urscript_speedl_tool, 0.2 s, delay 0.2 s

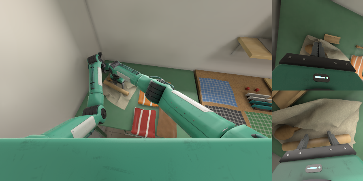R -141 702 535, 1 100 0, 86 -1 -51, 67. L -223 647 646, 27 88 39, 96 -21 -17, 3. Base. Head 0 55. Camera 1505, 0 82 57, 100 0 0

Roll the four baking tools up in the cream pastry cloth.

speedl(in_tool([0.000, -0.001, 0.015, 0.00, 0.00, 0.00]), a=5) # right
rq_move(99) # right
speedl(in_tool([0.000, 0.000, 0.000, 0.00, 0.00, 0.00]), a=5) # left
rq_move(244) # left
set_base([0.000, 0.000, 0.00])
set_head([0.00, 0.00])
